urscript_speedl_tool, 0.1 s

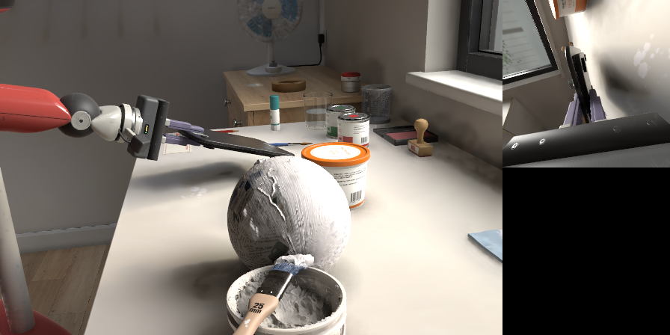R -123 241 937, 83 33 45, -29 95 -16, 14. Camera 1091, -2 32 95, 100 6 0

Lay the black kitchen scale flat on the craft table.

speedl(in_tool([-0.091, 0.049, -0.022, -0.26, -0.14, -0.08]), a=5)
rq_move(255)
